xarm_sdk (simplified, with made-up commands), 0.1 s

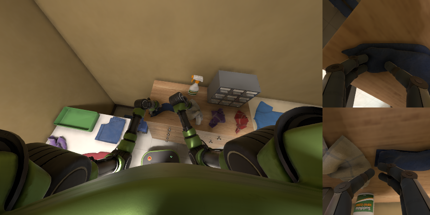R 471 -218 228, 23 -10 -97, 27 96 -4, 6, tips 0 -12 146, 12 11 146, -12 11 146. L 486 6 186, 6 -12 -99, 42 -90 14, 34, tips 0 26 145, 12 -25 147, -12 -25 146. Base. Camera 96 -5 1015, 45 -4 -89, -8 -100 0
right.set_servo_cartesian([471.2, -218.5, 228.5, -177.9, 14.6, 164.9])
right.set_gripper_position(37)
right.move_thumb(0.0, -11.6, 145.6)
right.move_index(11.5, 11.1, 146.2)
right.move_middle(-11.5, 11.0, 146.3)
left.set_servo_cartesian([486.0, 5.7, 186.1, 172.1, -0.1, 24.9])
left.set_gripper_position(229)
left.move_thumb(0.0, 26.0, 145.1)
left.move_index(11.5, -24.9, 146.6)
left.move_middle(-11.5, -25.3, 146.2)
base.move(0.0, 0.0, 0.0)

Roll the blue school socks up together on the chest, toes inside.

right.set_servo_cartesian([471.4, -218.6, 228.3, -177.8, 14.5, 164.9])
right.set_gripper_position(40)
right.move_thumb(0.0, -12.5, 145.4)
right.move_index(11.5, 11.3, 146.3)
right.move_middle(-11.5, 11.4, 146.2)
left.set_servo_cartesian([486.2, 8.6, 184.4, 172.1, -0.1, 24.9])
left.set_gripper_position(233)
left.move_thumb(0.0, 26.3, 145.2)
left.move_index(11.5, -25.5, 146.4)
left.move_middle(-11.5, -25.3, 147.2)
